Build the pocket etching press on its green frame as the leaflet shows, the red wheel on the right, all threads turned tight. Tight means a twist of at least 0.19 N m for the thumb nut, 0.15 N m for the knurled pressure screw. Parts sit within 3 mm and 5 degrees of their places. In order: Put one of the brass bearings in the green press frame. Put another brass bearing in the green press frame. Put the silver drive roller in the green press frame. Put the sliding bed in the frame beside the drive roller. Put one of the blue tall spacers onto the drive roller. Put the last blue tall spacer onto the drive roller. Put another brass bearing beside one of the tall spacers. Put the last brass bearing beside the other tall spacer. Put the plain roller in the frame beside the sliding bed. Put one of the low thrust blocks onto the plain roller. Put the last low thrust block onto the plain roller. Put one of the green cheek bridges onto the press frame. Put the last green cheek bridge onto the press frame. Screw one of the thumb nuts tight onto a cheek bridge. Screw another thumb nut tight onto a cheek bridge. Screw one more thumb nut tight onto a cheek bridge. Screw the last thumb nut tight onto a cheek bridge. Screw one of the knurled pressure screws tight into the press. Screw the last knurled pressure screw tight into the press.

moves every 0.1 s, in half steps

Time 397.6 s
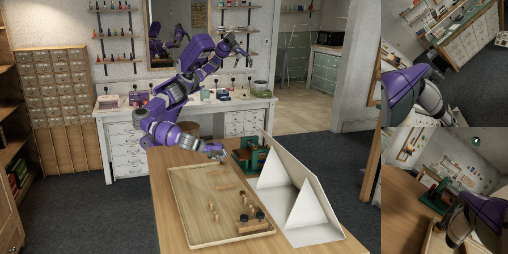C522 R535675562542590509588457519000t521544580i517548624m506544575r490540567e435628591 L593596770500600500400500496096t515512623i521394624m504394625r487393622e543601815

R494502499e495500503
R489500498i499503501
R487500496i500500501
R485500497i500503501
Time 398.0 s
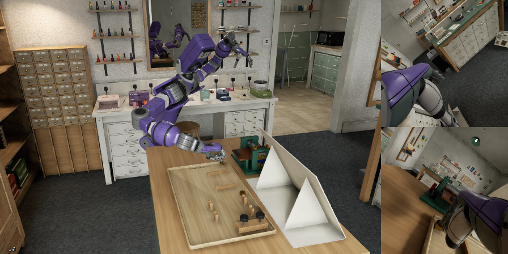C522 R534675562542590509588457519000t521544580i517550625m506543575r490540567e434629591 L593596770500600500400500496096t515512623i521394624m504394625r487393622e543601815

R485500497i500499500
R489500498i500498499
R493500497
R496498499
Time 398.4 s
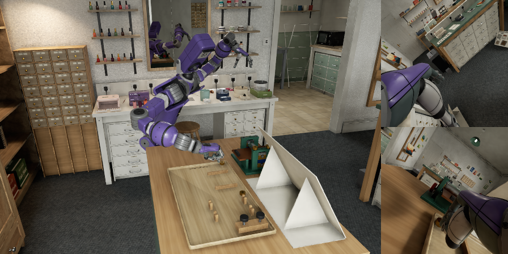C522 R531675561542590509588457519000t521544580i517547624m506543575r490540567e432629592 L593596770500600500400500496096t515512623i521394624m504394625r487393622e543601815

R498496500
R500486500
R500474500
R500462500
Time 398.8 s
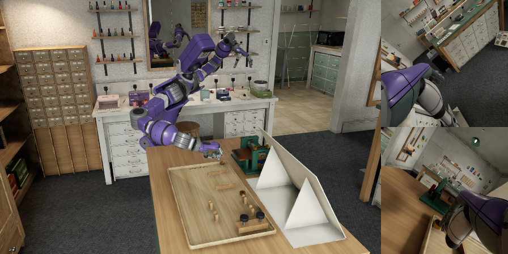C522 R531672561542590509588457519000t521544580i517547624m506543575r490540567e432628593 L593596770500600500400500496096t515512623i521394624m504394625r487393622e543601815

R500456500
R500458500
R500468500
R500482500
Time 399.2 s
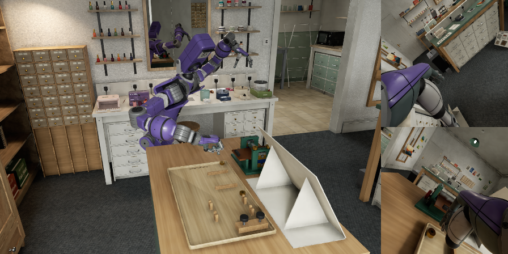C522 R531663561542590509588457519000t521544580i517547624m506543575r490540567e431626593 L593596770500600500400500496096t515512623i521394624m504394625r487393622e543601815

R500494500
hold
hold
R511504502502500498500
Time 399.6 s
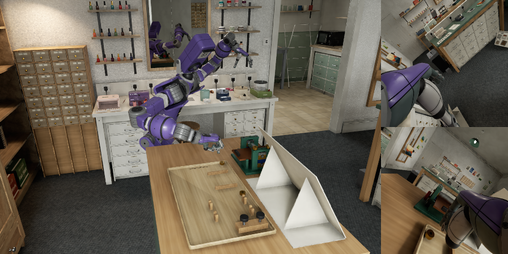C522 R531663561542590509588457518000t521544580i517547624m506543575r490540567e431626593 L593596770500600500400500496096t515512623i521394624m504394625r487393622e543601815

R521508504
R524508505
R519506504
R511502502
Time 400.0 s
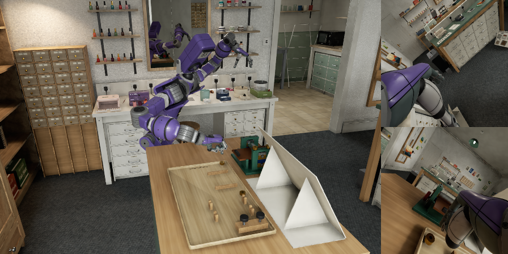C522 R535664562543590509588456518000t521544580i517547624m506543575r490540567e433626591 L593596770500600500400500496096t515512623i521394624m504394625r487393622e543601815

hold
hold
hold
R500520500
R502538500
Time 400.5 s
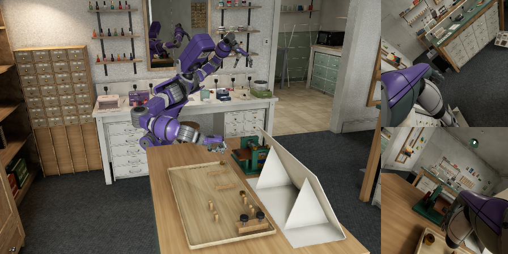C522 R536664562543590509588456518000t521544580i517547624m506543575r490540567e434626591 L593596770500600500400500496096t515512623i521394624m504394625r487393622e543601815

R502544500
R500540500
R500532500
R500520500
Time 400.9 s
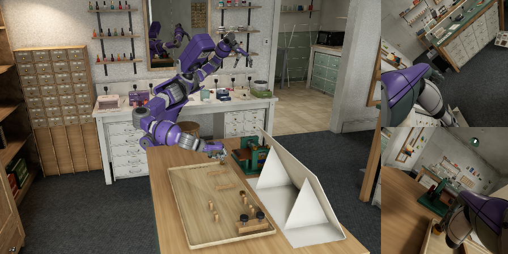C522 R536674562543590509588456518000t521544580i517547624m506543575r490540567e435627590 L593596770500600500400500496096t515512623i521394624m504394625r487393622e543601815

R496512501
R494504499
R489502498i499503501
R485502497
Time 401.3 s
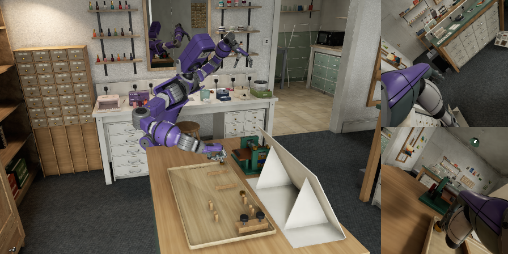C522 R535675562543590509588456518000t521544580i517550625m506543575r490540567e435628591 L593596770500600500400500496096t515512623i521394624m504394625r487393622e543601815

R485502497i500502501
R485500497
R489500496i500498500
R491500498i501495498
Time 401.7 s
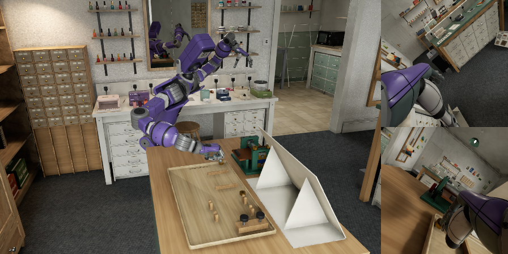C522 R532675561543590509588456518000t521544580i517553626m506543575r490540567e433628592 L593596770500600500400500496096t515512623i521394624m504394625r487393622e543601815

Ri501492497
R498498500500498500500i502490497
R500486500i501495499
R502474500i500500501
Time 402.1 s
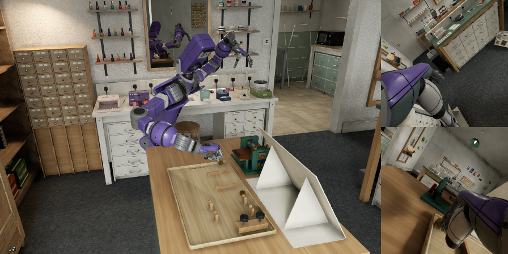C522 R531674561543590510588456519000t521544580i518545623m506543575r490540567e432628592 L593596770500600500400500496096t515512623i521394624m504394625r487393622e543601815

R500462500i499503501
R500456502
R500458500
R500466500
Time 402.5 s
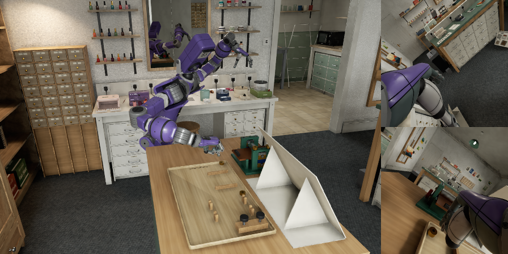C522 R531665561543590509588456519000t521544580i517548624m506543575r490540567e431626592 L593596770500600500400500496096t515512623i521394624m504394625r487393622e543601815

R500482500
hold
hold
R511502502
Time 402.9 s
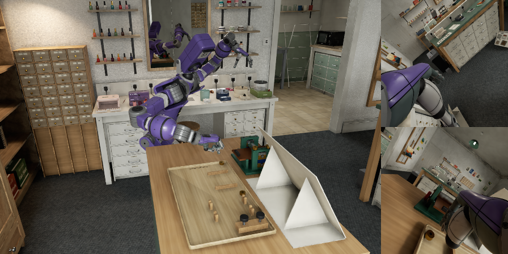C522 R531663561543590510588456519000t521544580i517548624m506543575r490540567e431626592 L593596770500600500400500496096t515512623i521394624m504394625r487393622e543601815

R519506504
R522506506
R515506505498502500500
R509502502
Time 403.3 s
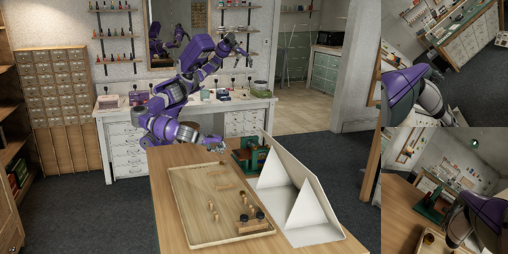C522 R535664562543590509588456519000t521544580i517548624m506543575r490540567e433625591 L593596770500600500400500496096t515512623i521394624m504394625r487393622e543601815

R502500500500500500500
hold
hold
R500520500
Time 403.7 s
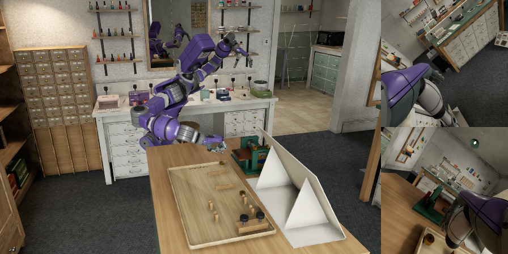C522 R535664562543590509588456519000t521544580i517548624m506543575r490540567e433625591 L593596770500600500400500496096t515512623i521394624m504394625r487393622e543601815

R500538500
R500544500
R500540500e506514499
R500532500
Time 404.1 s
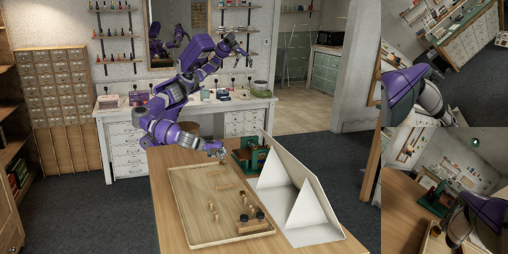C522 R535673562543590509588456519000t521544580i517548624m506543575r490540567e434627591 L593596770500600500400500496096t515512623i521394624m504394625r487393622e543601815

R498522500
R496512499
R493504497
R489502498
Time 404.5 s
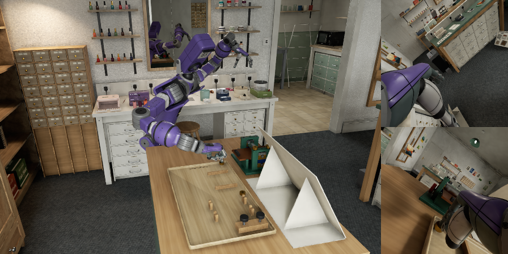C522 R535675562543590509588456519000t521544580i517549625m506543575r490540567e434628591 L593596770500600500400500496096t515512623i521394624m504394625r487393622e543601815

R485502497
R485502497
R485502497
R487502498i501497499
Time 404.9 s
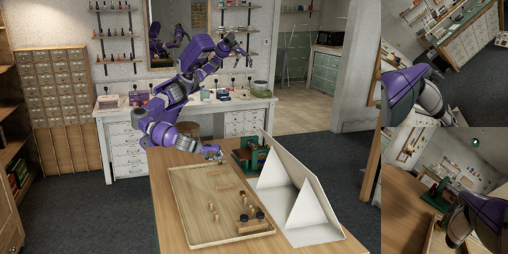C522 R532675561543590509588456519000t521544580i517550625m506543575r490540567e433628592 L593596770500600500400500496096t515512623i521394624m504394625r487393622e543601815

R491502498
R496500499i501496499
R500496500i500496499
R500488500i500496499
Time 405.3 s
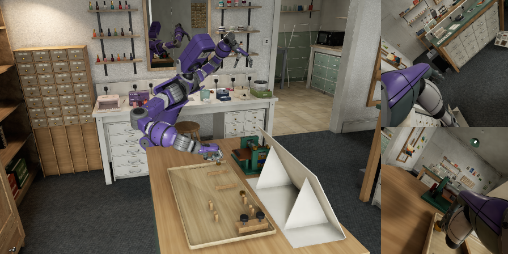C522 R530675561543590509588456519000t521544580i518548624m506543575r490540567e432628592 L593596770500600500400500496096t515512623i521394624m504394625r487393622e543601815

R500476500
R500462500i500501500
R500454500
R500456500
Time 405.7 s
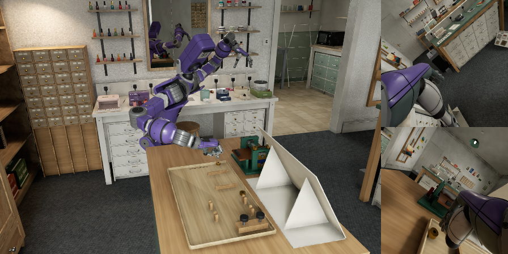C522 R530668561543590509588456519000t521544580i518545624m506543575r490540567e431627593 L593596770500600500400500496096t515512623i521394624m504394625r487393622e543601815

R500466500
R502482500
R500494500i500502501
hold
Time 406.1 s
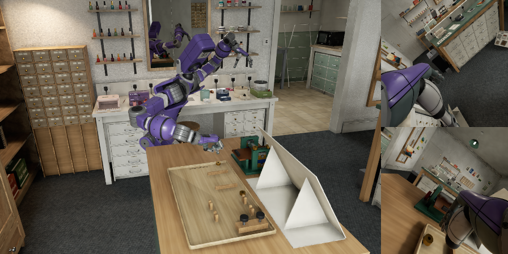C522 R531663561543590509588456519000t521544580i518546624m506543575r490540567e431626593 L593596770500600500400500496096t515512623i521394624m504394625r487393622e543601815

R500500500
Ri499502500
Rt500500508i498509503
Rt498492529i497528504
